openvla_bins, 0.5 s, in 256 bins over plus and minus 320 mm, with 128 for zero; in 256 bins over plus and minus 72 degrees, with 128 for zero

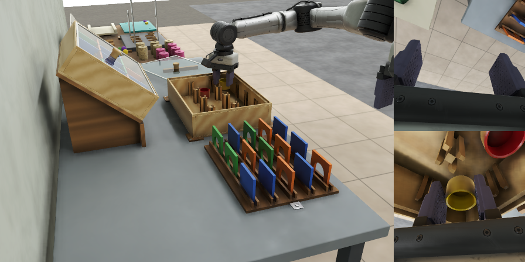R 96 -183 1361, 3 89 46, -88 -20 43, 40. L 341 -33 586, 2 89 46, -52 -38 76, 94. Base. Camera 1330, -2 -89 -46

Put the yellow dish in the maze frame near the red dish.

128 136 132 128 128 128 148 128 128 128 128 128 128 255 128 128 128
